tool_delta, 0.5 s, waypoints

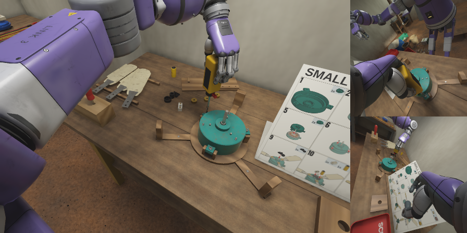R 478 170 55, 0 100 0, -34 0 94, 16, tips 17 25 106, 17 69 108, 6 44 74, -10 40 66. L 109 270 416, -3 100 -1, -40 -1 92, 36, tips 15 -20 124, 21 -71 126, 4 -71 125, -12 -66 122. Base. Head 32 47. Camera 491, 0 73 68, 100 0 0

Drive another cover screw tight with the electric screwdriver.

R500501500500500500501t500500500i500500500m500500500r500500500 L500500495501501495485t501470491i499517495m500510497r501502500 B500500500
